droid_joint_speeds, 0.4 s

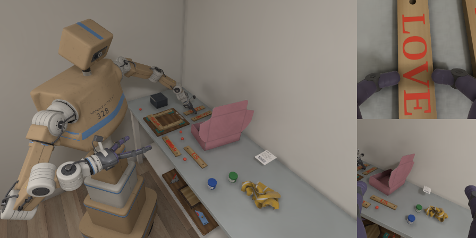R joints 7 55 34 128 -59 27 152, 370 -260 486, 51 86 -7, 83 -46 33, 126, tips 0 -74 146, 0 74 147. L joints 40 57 -71 47 -26 -19 -151, 413 680 3, 36 41 -84, 76 -65 0, 36, tips 0 26 130, 0 -27 130. Torso joints 599. Base. Camera 655 -760 1030, -20 77 -61, 96 27 3

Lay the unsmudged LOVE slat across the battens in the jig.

[0.00, 0.00, 0.00, 0.00, 0.00, 0.00, 0.00, 0.00, 0.000, 0.000, 0.000, 0.000, 0.000, 0.000, 0.10, 0.35, 0.14, 0.66, -0.41, -0.37, 0.34, 0.83, 0.000, 0.000, 0.000, 0.000, 0.000, 0.000, 0.000, 0.000, 0.000, 0.000]
